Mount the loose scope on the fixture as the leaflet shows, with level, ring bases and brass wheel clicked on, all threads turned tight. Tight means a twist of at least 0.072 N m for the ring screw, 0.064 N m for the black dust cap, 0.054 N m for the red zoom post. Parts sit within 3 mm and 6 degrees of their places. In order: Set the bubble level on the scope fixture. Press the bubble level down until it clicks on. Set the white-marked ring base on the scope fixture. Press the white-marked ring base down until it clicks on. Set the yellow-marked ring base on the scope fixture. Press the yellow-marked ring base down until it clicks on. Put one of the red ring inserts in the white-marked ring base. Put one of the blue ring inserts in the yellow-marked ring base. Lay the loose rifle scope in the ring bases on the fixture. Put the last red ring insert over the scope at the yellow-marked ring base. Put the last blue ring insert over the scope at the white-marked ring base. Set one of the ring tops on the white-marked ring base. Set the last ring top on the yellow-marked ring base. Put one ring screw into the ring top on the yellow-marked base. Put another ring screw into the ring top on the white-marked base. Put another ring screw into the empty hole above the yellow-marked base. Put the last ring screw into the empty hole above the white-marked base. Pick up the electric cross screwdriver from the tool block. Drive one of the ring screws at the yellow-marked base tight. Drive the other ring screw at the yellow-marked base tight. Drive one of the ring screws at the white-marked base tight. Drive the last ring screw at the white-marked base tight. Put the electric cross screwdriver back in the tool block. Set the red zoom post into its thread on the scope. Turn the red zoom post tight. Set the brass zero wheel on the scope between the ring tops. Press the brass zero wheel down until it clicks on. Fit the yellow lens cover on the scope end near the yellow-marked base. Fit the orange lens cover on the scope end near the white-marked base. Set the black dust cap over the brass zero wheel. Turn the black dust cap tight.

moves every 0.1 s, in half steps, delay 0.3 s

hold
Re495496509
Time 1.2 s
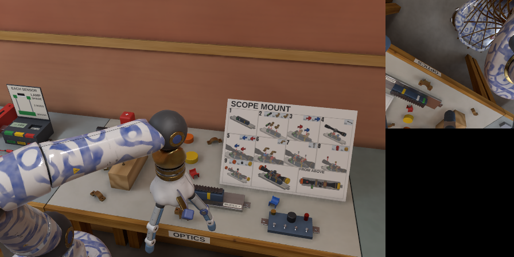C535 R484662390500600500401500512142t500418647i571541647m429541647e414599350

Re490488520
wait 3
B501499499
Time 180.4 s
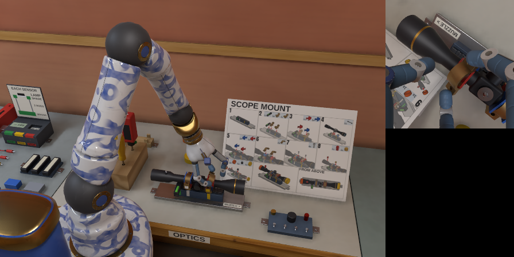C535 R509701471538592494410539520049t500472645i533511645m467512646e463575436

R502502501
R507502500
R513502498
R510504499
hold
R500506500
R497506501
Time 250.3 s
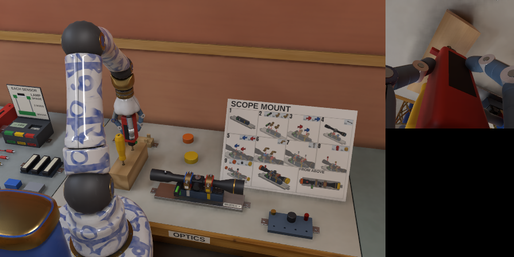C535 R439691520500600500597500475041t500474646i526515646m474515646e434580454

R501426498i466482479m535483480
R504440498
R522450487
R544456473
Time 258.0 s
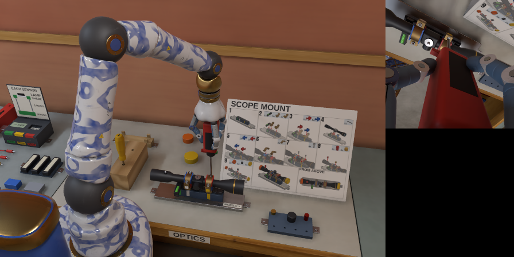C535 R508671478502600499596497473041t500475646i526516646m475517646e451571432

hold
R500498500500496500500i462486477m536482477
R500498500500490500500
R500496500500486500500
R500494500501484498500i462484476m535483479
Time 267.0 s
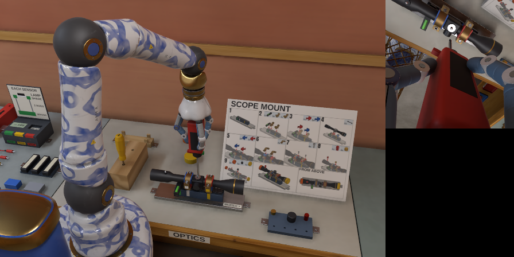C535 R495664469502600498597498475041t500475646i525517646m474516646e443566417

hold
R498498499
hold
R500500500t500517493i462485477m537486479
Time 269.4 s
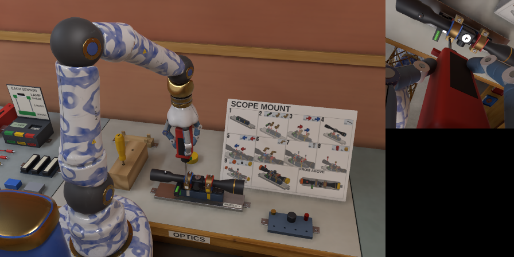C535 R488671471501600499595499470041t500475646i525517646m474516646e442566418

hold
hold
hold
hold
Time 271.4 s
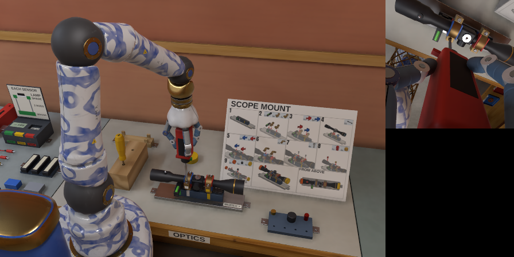C535 R488671471501600499595499469041t500475646i526517646m475517646e443566418

hold
R500506500
R500508500
hold
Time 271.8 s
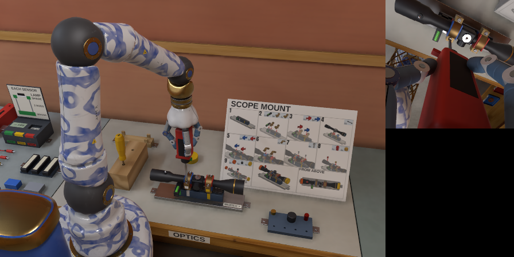C535 R488672471501600499595499468041t500475646i526517646m475517646e443566418

hold
hold
R500498500500500500500t500515494i460487478m536484479
hold
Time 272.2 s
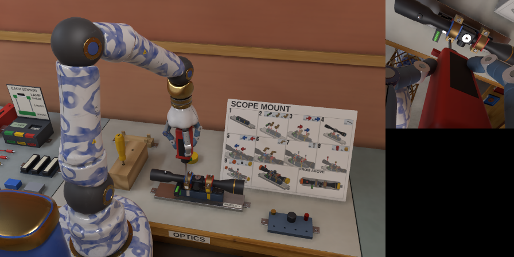C535 R488672471501600499595499468041t500475646i526517646m475518645e443566418

Ri459489477m537481477
hold
hold
R500498500500494500500m535482478
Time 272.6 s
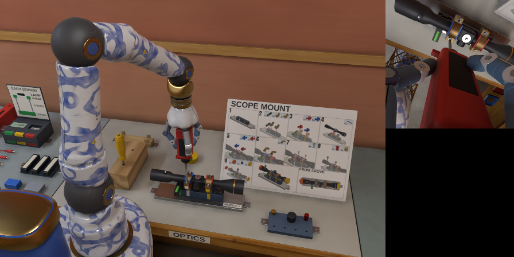C535 R488672471501600499595499469041t500475646i528516646m477519645e442566418

R500496500500486500500
R500496500500484500500
R500494500500484500500
R500488500i459488476m536484479
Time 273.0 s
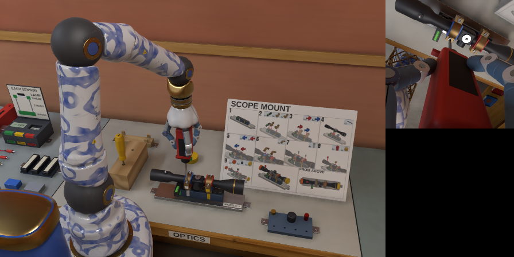C535 R488671471501600499596499472041t500475646i527516646m476518645e442566418

R500482500
R501470503500504500500
R503460511500508500500
R509470538499514502500
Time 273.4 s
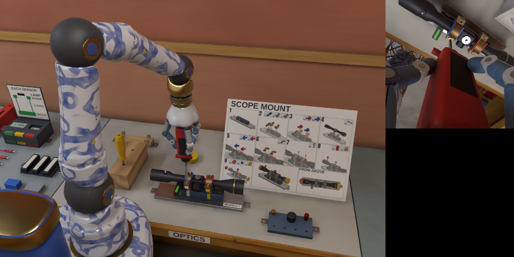C535 R488671471501600499598499481041t500475646i526518646m475516646e442566417

R515490563499518502500
R515512556499514502500i462486477m538487478
R509524531500508500500
R504518509
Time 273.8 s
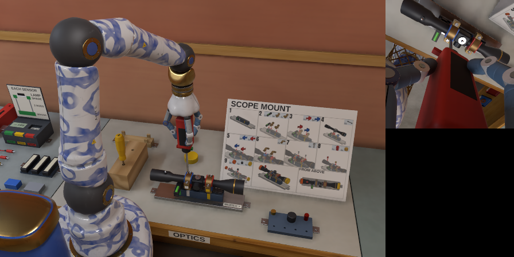C535 R489664476500600499596499473041t500475646i524519646m473516646e442566418

R501506503501502498500
hold
Ri462485477m539487478
hold
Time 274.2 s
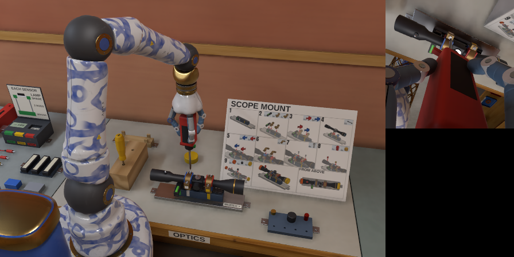C535 R491668482500600498595499468041t500475646i524518646m473516646e445568427

R499502497499500502500
R499508497496500502500
R498508499
R500504500i463484478m539488478
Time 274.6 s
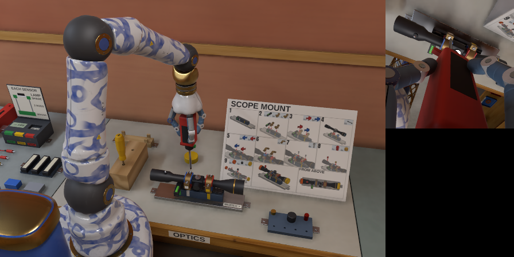C535 R491668482501600499595499468041t500475646i524518646m473516646e445568426

R500502500
R500504500
R500504500
R498504499
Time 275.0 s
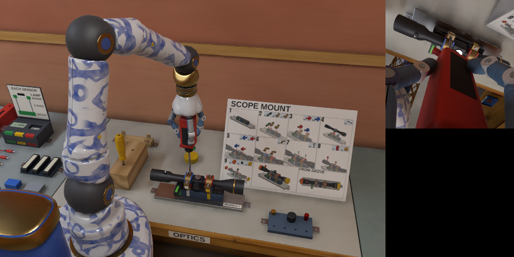C535 R491670482500600497595499468041t500475646i525518646m474516646e446569428

hold
hold
Rt500515494m539488478
hold
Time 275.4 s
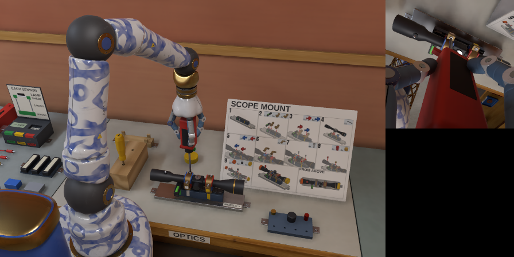C535 R491671482500600497595499468041t500475646i525518646m474516646e446569428

hold
R500504500
R500506500
hold
R500506500
Ri463485479m540488477
R500508500
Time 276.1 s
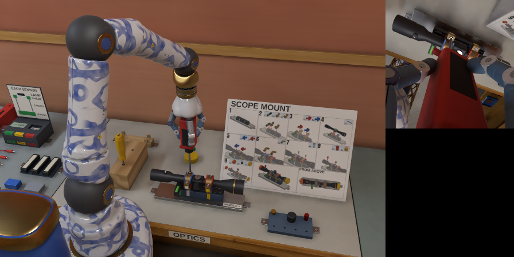C535 R490671482500600497595499468041t500475646i525518646m474517646e446569428

hold
hold
hold
hold
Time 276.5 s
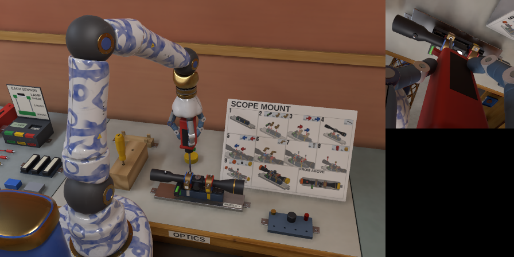C535 R491671482500600497595499468041t500475646i526517646m475517646e446569428

hold
R500506500499502502500
hold
hold
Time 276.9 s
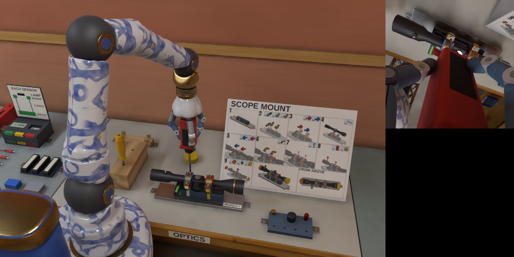C535 R491671482500600497595499468041t500475646i526517646m475517646e446569428

hold
hold
R500508500
hold
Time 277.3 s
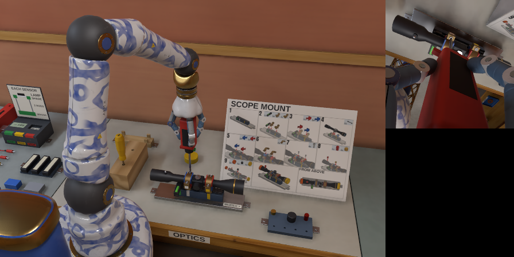C535 R491671482500600497594499467041t500475646i526517646m475517646e446569429

hold
hold
hold
R498508499500502500500
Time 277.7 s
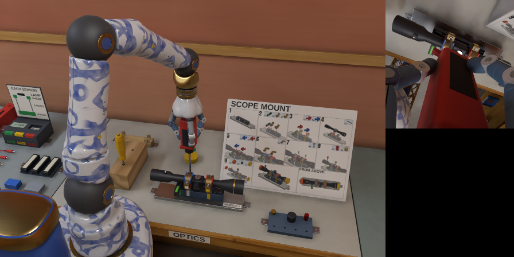C535 R491671482500600497594499467041t500475646i526517646m475517646e446569429

hold
hold
hold
hold
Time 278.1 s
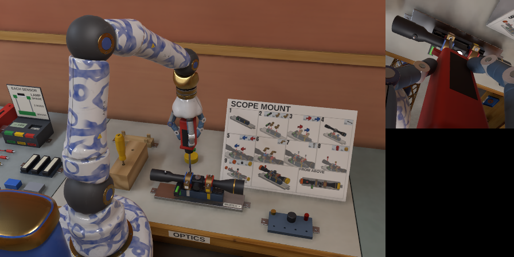C535 R490671482500600497594499466041t500475646i526517646m475517646e446569429

hold
R500508500
hold
hold
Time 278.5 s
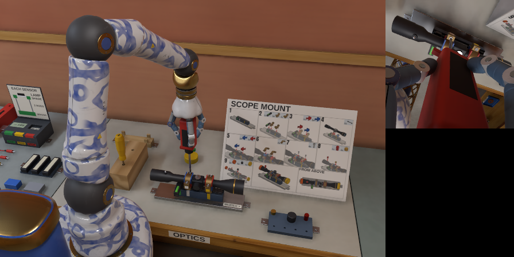C535 R490671482500600497594499466041t500475646i526517646m475517646e446569429

hold
R500508500499502502500
hold
R500498500500500500500t500514494i461488479m538486477
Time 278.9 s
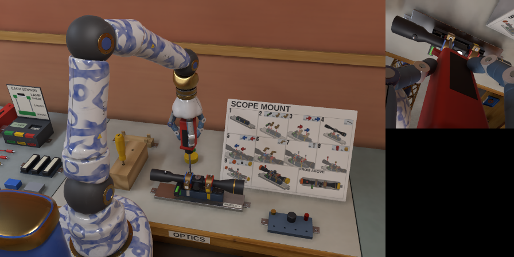C535 R491672482500600497594499466041t500475646i526517646m475517646e446569429

R500498500i460489479m538484476
Ri459490478m537482475
hold
Ri457491478m535481476
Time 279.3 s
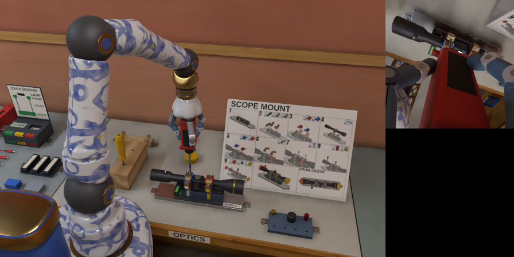C535 R490672482500600498594499467042t500475646i528515646m478520645e446569428

hold
R500498500500496500500
R500496500500488500500
R500496500500484500500i458491478m535482478
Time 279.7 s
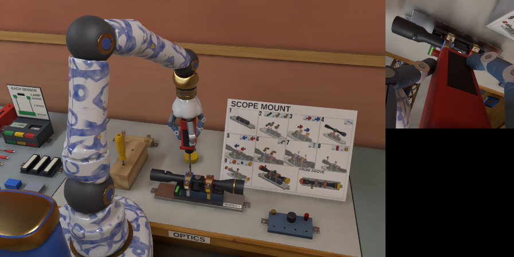C535 R491672482500600498594499467041t500475646i529515646m478519645e446569428

R500494500498484499500
R501490498498488499500
R501486498
R500488500
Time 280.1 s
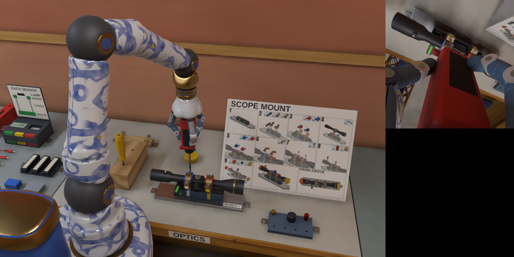C535 R491671482500600498597499475041t500475646i527517646m476517645e446569428

hold
hold
Ri460488478m537486478
hold
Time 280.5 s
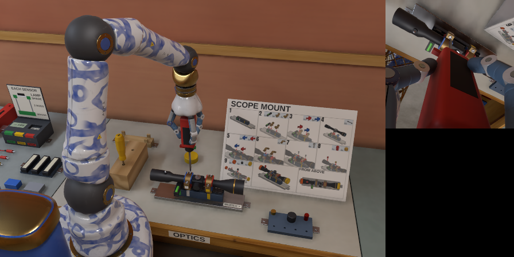C535 R491669482501600497598499479041t500475646i526518646m475516646e446569427

R500486500
R498474499
R487474506
R472480518
R445490539
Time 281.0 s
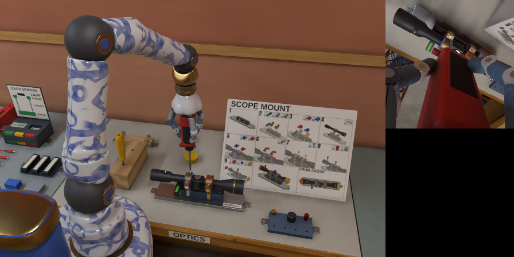C535 R491668482501600497598499479041t500475646i526518646m475517646e446569427

R420498559499500502500
R400504572i461487478
R392506577
R390506576
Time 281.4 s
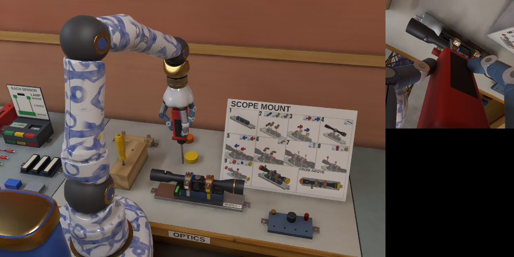C535 R485665486501600497598499479041t500475646i525518646m474517646e444568426

R390504576
R390504576
R393504575501500503500
R411506561
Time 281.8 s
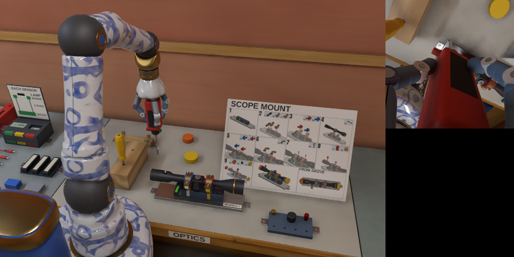C535 R460666504501600496598499479041t500475646i525518646m474517646e440570434

R434508546
R463512526m538487477
R487518511
R500514500
